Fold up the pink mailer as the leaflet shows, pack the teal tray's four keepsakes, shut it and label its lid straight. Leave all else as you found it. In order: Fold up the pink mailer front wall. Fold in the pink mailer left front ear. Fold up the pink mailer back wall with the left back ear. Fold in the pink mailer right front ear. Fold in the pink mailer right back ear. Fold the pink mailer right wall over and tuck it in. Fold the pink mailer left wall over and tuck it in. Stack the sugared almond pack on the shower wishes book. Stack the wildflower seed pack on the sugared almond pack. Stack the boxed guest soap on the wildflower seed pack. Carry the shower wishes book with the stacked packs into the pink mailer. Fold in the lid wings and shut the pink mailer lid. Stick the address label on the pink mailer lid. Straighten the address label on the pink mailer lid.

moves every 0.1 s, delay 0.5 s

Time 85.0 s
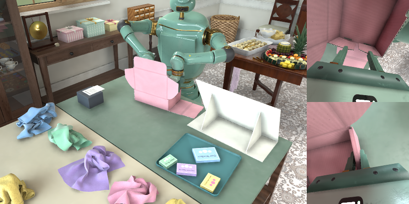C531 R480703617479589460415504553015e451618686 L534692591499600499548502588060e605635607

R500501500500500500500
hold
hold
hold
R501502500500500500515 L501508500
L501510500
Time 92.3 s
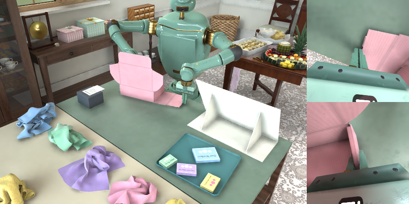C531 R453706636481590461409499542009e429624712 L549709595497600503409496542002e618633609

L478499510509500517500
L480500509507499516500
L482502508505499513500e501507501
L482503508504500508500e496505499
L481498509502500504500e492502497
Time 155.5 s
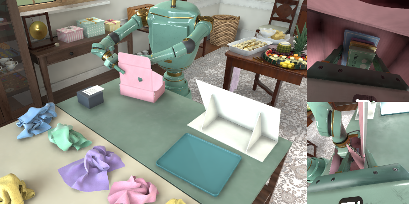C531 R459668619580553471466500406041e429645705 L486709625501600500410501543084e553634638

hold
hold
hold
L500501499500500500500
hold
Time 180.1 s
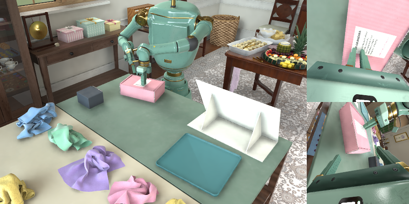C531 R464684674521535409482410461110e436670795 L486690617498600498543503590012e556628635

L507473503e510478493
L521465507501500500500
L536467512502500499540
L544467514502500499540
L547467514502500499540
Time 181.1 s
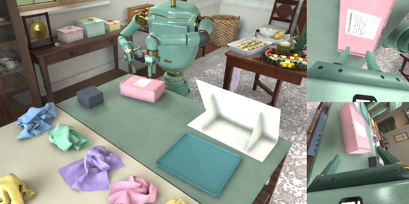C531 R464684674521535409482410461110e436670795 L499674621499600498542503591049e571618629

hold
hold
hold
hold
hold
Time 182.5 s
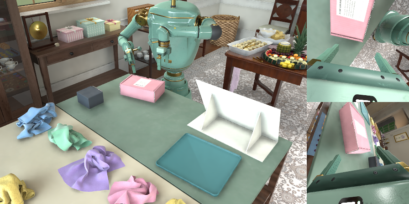C531 R464684674521535409482410461110e436670795 L516662626500600500542500591110e588609627

done
